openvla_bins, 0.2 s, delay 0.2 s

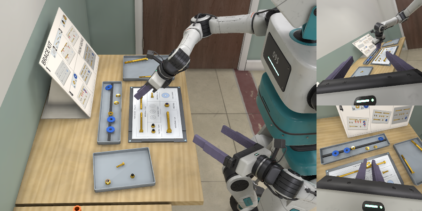R -74 -46 1476, -57 45 69, 40 -59 70, 19. L 162 88 1122, -68 -44 59, 70 -15 69, 128. Camera 1017, 2 -75 -66

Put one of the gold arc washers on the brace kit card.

142 132 135 127 145 145 0 128 128 128 128 128 128 255
